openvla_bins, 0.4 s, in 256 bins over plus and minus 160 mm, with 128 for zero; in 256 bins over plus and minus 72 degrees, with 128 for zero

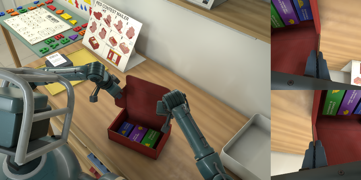R 142 104 1068, 8 33 94, -99 -8 11, 2. L -74 23 1155, 34 43 83, -64 -54 55, 2. Base. Camera 997, 0 -72 -69

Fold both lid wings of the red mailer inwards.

107 142 128 141 156 151 0 129 151 118 137 108 96 0 128 128 128
